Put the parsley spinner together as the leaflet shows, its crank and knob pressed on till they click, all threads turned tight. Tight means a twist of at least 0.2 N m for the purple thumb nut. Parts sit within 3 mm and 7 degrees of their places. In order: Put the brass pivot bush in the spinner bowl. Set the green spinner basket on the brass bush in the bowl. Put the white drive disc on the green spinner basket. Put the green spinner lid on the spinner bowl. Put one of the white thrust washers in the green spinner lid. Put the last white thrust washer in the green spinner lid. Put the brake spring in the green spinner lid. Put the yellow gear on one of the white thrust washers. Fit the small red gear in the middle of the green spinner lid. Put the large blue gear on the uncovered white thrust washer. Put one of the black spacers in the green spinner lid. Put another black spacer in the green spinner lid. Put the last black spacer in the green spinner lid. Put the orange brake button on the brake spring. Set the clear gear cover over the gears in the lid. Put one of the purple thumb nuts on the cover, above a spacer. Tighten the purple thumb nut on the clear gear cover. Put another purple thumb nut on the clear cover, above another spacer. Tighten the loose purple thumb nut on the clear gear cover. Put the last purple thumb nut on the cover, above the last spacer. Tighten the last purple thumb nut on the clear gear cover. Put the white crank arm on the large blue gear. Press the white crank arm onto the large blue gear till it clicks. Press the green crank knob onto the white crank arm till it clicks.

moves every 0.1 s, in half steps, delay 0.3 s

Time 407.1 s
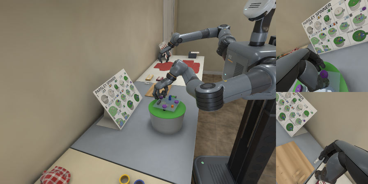C528 R552603583500600499400500509031t517523623i526570625m506570625r487540566e664546565 L528623462500600501599499514029t517476623i526431624m506431624r487460567e561575373

Lt503472489i499509496m500510494r500500497
Lt506459478i499518492m500518490
Lr500500497
L498498499500504500500t506460479i498520492m500521490r500500497
L498498499501524498500r500500497e504486476
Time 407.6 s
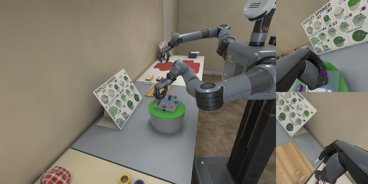C528 R552603583500600499400500509031t517523623i526570625m506570625r487540566e664546565 L528623462501600501599499514018t517471623i525436624m506436624r487460566e561575373

L498498499501550498500r500500497
L500498500502574501500r500500497
L499498502502590501500
L499498502500594500500r500499498e523478442
L499498502500592500500
